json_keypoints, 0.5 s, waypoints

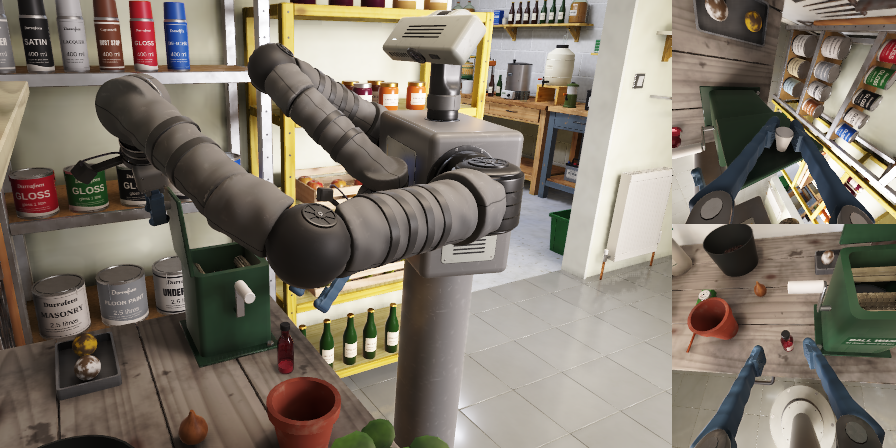R 309 151 1020, 61 29 -74, 44 -90 1, 60. L 569 53 1157, 1 -59 -81, 26 -78 57, 15. Camera 450 990 1452, -20 -92 -33, -98 21 2
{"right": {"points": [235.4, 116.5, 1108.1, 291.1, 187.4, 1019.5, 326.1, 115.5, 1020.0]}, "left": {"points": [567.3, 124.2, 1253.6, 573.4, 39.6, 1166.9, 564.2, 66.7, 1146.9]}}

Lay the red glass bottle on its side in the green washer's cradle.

{"right": {"points": [239.8, 121.0, 1082.8, 296.1, 187.0, 990.8, 326.3, 113.0, 990.9]}, "left": {"points": [567.0, 125.4, 1253.4, 571.4, 46.7, 1162.3, 566.1, 62.4, 1150.8]}}
